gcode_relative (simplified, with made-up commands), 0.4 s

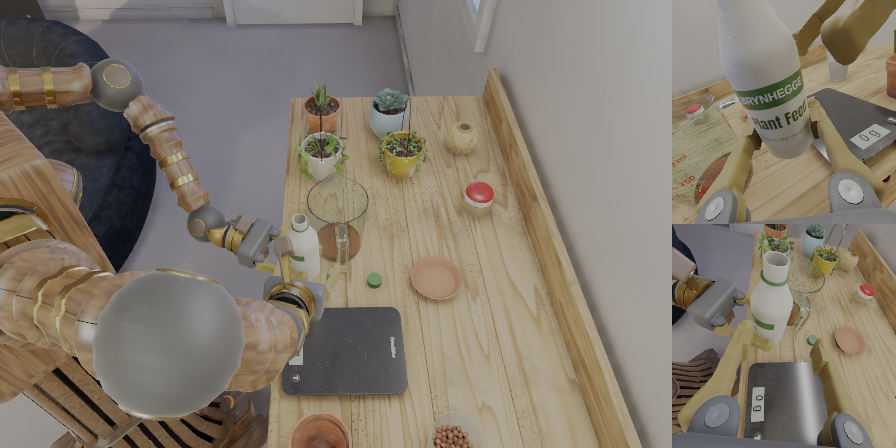R 364 -338 1037, 69 48 -54, 55 -84 -3, 72. L 400 -291 971, 37 -92 -8, -93 -37 0, 50. Camera 74 -686 1710, 45 44 -78, 70 -72 0

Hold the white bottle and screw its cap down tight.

T1 G91 G1 X16.0 Y-41.7 Z-10.8 A-4.8 B12.8 C-7.8 S69.2
T2 G91 G1 X0.0 Y0.0 Z0.0 A0.0 B0.0 C0.0 S45.3
